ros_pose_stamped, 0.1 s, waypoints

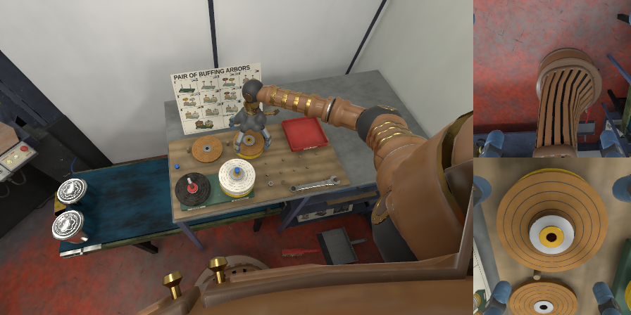R 675 -257 101, 0 0 -100, -64 77 0, 166, tips 0 -93 179, 93 0 179, 0 93 179, -92 0 179. L -32 668 359, 0 0 -100, 82 58 0, 195, tips 0 110 179, 110 0 179, 0 -110 179, -110 0 179. Base. Head -17 60. Camera 100 -18 989, 47 -15 -87, -29 -96 0
right_pose: {position: {x: 0.6747, y: -0.2572, z: 0.1010}, orientation: {x: -0.339, y: 0.941, z: 0.001, w: 0.000}}
right_gripper: {position: 0.1660}
right_thumb: {thumb_x: 0.0000, thumb_y: -0.0930, thumb_z: 0.1793}
right_index: {index_x: 0.0928, index_y: 0.0000, index_z: 0.1792}
right_middle: {middle_x: -0.0005, middle_y: 0.0926, middle_z: 0.1787}
right_ring: {ring_x: -0.0922, ring_y: -0.0003, ring_z: 0.1794}
left_pose: {position: {x: -0.0321, y: 0.6682, z: 0.3591}, orientation: {x: -0.460, y: -0.888, z: 0.001, w: 0.001}}
left_gripper: {position: 0.1954}
left_thumb: {thumb_x: 0.0000, thumb_y: 0.1098, thumb_z: 0.1788}
left_index: {index_x: 0.1099, index_y: 0.0000, index_z: 0.1788}
left_middle: {middle_x: 0.0000, middle_y: -0.1098, middle_z: 0.1788}
left_ring: {ring_x: -0.1098, ring_y: 0.0000, ring_z: 0.1788}
base: {forward: 0.0000, left: 0.0000, turn_left: 0.000}
head: {pan: -0.298, tilt: 1.050}

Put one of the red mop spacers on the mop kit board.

right_pose: {position: {x: 0.6747, y: -0.2572, z: 0.1110}, orientation: {x: -0.340, y: 0.940, z: 0.000, w: 0.000}}
right_gripper: {position: 0.1627}
right_thumb: {thumb_x: 0.0000, thumb_y: -0.0900, thumb_z: 0.1783}
right_index: {index_x: 0.0908, index_y: 0.0000, index_z: 0.1782}
right_middle: {middle_x: -0.0005, middle_y: 0.0896, middle_z: 0.1787}
right_ring: {ring_x: -0.0919, ring_y: -0.0002, ring_z: 0.1793}
left_pose: {position: {x: -0.0318, y: 0.6680, z: 0.3593}, orientation: {x: -0.464, y: -0.886, z: 0.000, w: 0.000}}
base: {forward: 0.0001, left: -0.0007, turn_left: 0.000}
head: {pan: -0.302, tilt: 1.050}
